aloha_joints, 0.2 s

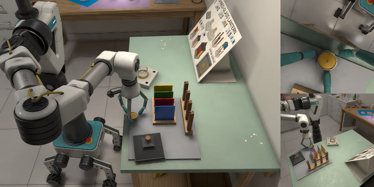R joints 110 57 -114 138 89 -77 -10, 430 -191 878, 0 0 -100, 0 100 0, 52, tips 0 -33 199, 28 16 199, -27 16 199. Torso joints 309. Base. Camera 580 -836 1705, -12 68 -72, 99 12 -4
[1.926, 1.000, -1.981, 2.417, 1.547, -1.348, -0.183, 0.30, 0.000, -0.033, 0.199, 0.028, 0.016, 0.199, -0.027, 0.016, 0.199, 0.309, 0.000, 0.000, 0.000]

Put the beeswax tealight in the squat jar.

[1.926, 1.001, -1.982, 2.418, 1.546, -1.347, -0.183, 0.29, 0.000, -0.032, 0.201, 0.027, 0.016, 0.200, -0.027, 0.016, 0.200, 0.309, 0.000, 0.000, 0.000]
